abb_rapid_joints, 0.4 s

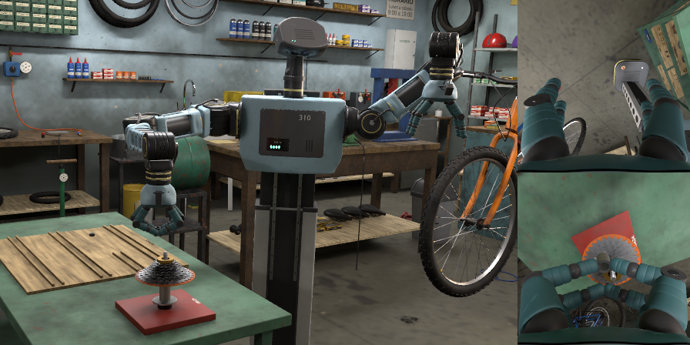R joints 79 50 -78 76 -98 92 104, 552 -321 180, -1 0 -100, -21 98 0, 11, tips 19 -13 108, 19 14 109, -19 7 108, -19 -6 107. L joints 12 128 10 107 133 -98 110, 353 369 444, 0 0 -100, 0 -100 0, 112, tips 19 66 131, 19 -66 131, -19 -66 131, -19 66 131. Torso joints 720. Base. Camera 1946 -57 595, -98 -2 -17, -3 100 4
T_ROB_R: MoveAbsJ [79.2,49.6,-78.2,76.1,-97.5,92.3,103.6], vmax, fine, tool0;
T_ROB_R: g_MoveTo 10.8;
T_ROB_R: Set_thumb [18.5,-13.1,107.5];
T_ROB_R: Set_index [18.6,13.8,109.1];
T_ROB_R: Set_middle [-18.6,6.5,107.6];
T_ROB_R: Set_ring [-18.6,-5.9,107.4];
T_ROB_L: MoveAbsJ [11.7,127.7,10.2,107.0,132.6,-98.4,109.8], vmax, fine, tool0;
T_ROB_L: g_MoveTo 111.7;
T_ROB_L: Set_thumb [18.6,66.1,131.1];
T_ROB_L: Set_index [18.6,-66.1,131.0];
T_ROB_L: Set_middle [-18.6,-66.1,131.0];
T_ROB_L: Set_ring [-18.6,66.1,131.1];
Set_torso [719.8];
Set_base [0.0,0.0,0.0];

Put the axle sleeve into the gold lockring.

T_ROB_R: MoveAbsJ [80.2,35.9,-79.2,57.9,-100.0,90.0,99.2], vmax, fine, tool0;
T_ROB_R: g_MoveTo 0.0;
T_ROB_R: Set_thumb [18.5,-10.6,105.8];
T_ROB_R: Set_index [18.6,9.2,106.2];
T_ROB_R: Set_middle [-18.6,4.1,105.6];
T_ROB_R: Set_ring [-18.6,-3.5,105.5];
T_ROB_L: MoveAbsJ [11.8,127.6,10.2,107.1,132.7,-98.5,109.8], vmax, fine, tool0;
Set_base [0.1,0.0,0.0];
